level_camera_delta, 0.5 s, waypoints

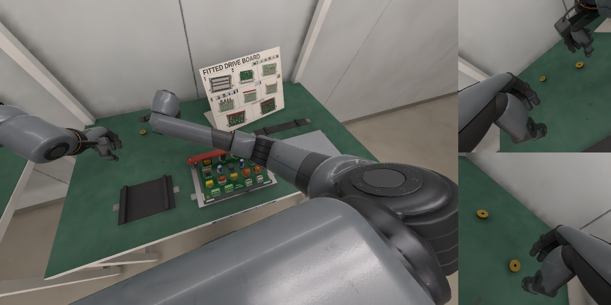R -249 508 485, 0 100 -1, -33 1 94, 40, tips 17 19 124, 26 75 125, 6 75 125, -13 40 66. L -387 429 291, 0 100 0, 31 1 -95, 35, tips 17 -21 124, 26 -72 125, 6 -72 125, -13 -40 66. Base. Head -21 56. Camera 579, 0 83 56, 100 0 0

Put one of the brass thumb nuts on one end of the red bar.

R478534507501500501501t500500500i500500500r500501499 L500500500500500500500t500499500i500501500m500501500r500500500 B500500500 E500500
